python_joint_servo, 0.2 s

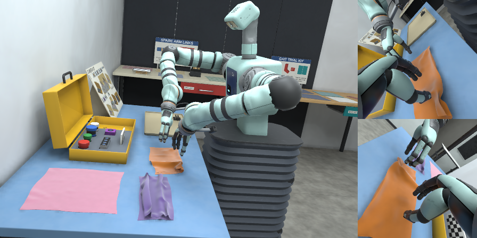R joints 104 22 -103 102 59 -31 62, 388 148 67, 4 7 -100, 26 96 8, 36, tips 13 15 104, 18 63 106, 3 64 105. L joints 13 98 -31 130 -75 35 119, 336 272 71, 5 -8 -100, -33 94 -9, 36, tips 13 -15 105, 18 -63 105, 4 -63 105. Torso joints 224. Base. Camera 453 1308 488, -9 -96 -28, -99 7 11
right.servo_j([1.821, 0.392, -1.795, 1.782, 1.032, -0.535, 1.086])
right.gripper.move(0.036)
right.move_thumb(0.013, 0.015, 0.104)
right.move_index(0.018, 0.063, 0.106)
right.move_middle(0.003, 0.064, 0.105)
left.servo_j([0.235, 1.713, -0.538, 2.273, -1.317, 0.605, 2.084])
left.gripper.move(0.036)
left.move_thumb(0.013, -0.015, 0.105)
left.move_index(0.018, -0.063, 0.105)
left.move_middle(0.004, -0.063, 0.105)
torso.move(0.224)
base.move(0.000, 0.000, 0.000)

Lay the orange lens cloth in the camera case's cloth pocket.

right.servo_j([1.999, 0.278, -1.974, 1.616, 1.431, -0.238, 0.642])
right.move_thumb(0.013, 0.014, 0.105)
right.move_middle(0.003, 0.063, 0.105)
left.servo_j([0.355, 1.638, -0.596, 2.278, -1.462, 0.748, 2.110])
left.move_middle(0.003, -0.063, 0.105)
